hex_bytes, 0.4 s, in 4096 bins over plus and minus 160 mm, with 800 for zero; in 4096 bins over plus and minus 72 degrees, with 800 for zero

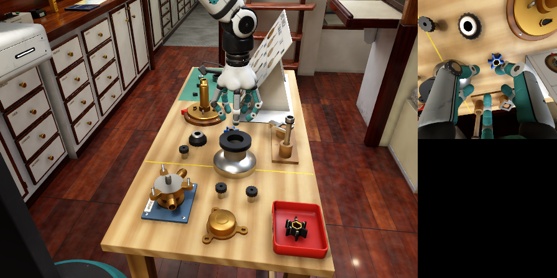R 67 435 771, 0 100 0, 97 0 24, 58, tips 0 -37 147, 35 -11 147, 22 30 146, -21 30 147, -35 -11 146. Base. Camera 529, -1 56 83, 100 2 0

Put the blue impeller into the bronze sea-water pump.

9707EF9C0802805842A27800800800800800800800800800800800800800800800800800800
